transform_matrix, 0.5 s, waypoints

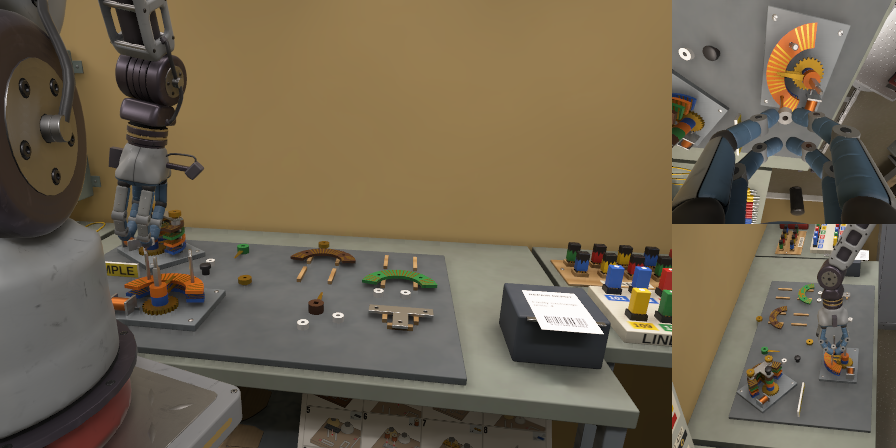R 616 270 139, -9 17 -98, -90 -44 1, 13, tips 19 -12 147, 18 16 147, -18 9 145, -18 -10 145. Base. Camera 84 -312 388, 87 38 -31, 40 -92 1
matrix: 0.430 -0.898 -0.091 0.616 -0.881 -0.439 0.174 0.270 -0.196 0.006 -0.980 0.139; gripper: 0.013; thumb: 0.019 -0.012 0.147; index: 0.018 0.016 0.147; middle: -0.018 0.009 0.145; ring: -0.018 -0.010 0.145
base: 0.000 0.000 0.000

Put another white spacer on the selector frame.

matrix: 0.410 -0.908 -0.087 0.618 -0.888 -0.420 0.187 0.282 -0.207 0.001 -0.978 0.138; gripper: 0.001; thumb: 0.019 -0.009 0.145; index: 0.018 0.011 0.145; middle: -0.018 0.010 0.145
